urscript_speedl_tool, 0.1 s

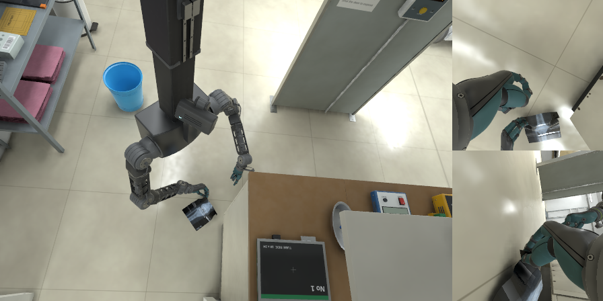R 128 1875 505, 55 70 -46, 71 -10 69, 0, tips 15 41 124, 20 53 125, 4 50 125, -13 47 121. L 303 1745 551, -46 47 -76, -23 -88 -41, 0, tips 33 -78 94, 28 -110 121, 6 -40 64, -10 -37 59. Base. Camera 1910, 13 90 42, 99 -15 0

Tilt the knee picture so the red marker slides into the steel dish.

speedl(in_tool([0.003, 0.041, -0.004, -0.15, -0.02, 0.16]), a=5) # right
rq_move(255) # right
set_thumb([0.000, 0.000, 0.000]) # right
set_index([0.000, 0.000, 0.000]) # right
set_middle([0.000, 0.000, 0.000]) # right
set_ring([0.000, 0.000, 0.000]) # right
speedl(in_tool([0.000, 0.000, 0.000, 0.00, 0.00, 0.00]), a=5) # left
rq_move(255) # left
set_thumb([0.000, 0.000, 0.000]) # left
set_index([0.000, 0.000, 0.000]) # left
set_middle([0.000, 0.000, 0.000]) # left
set_ring([0.000, 0.000, 0.000]) # left
set_base([0.000, 0.000, 0.00])
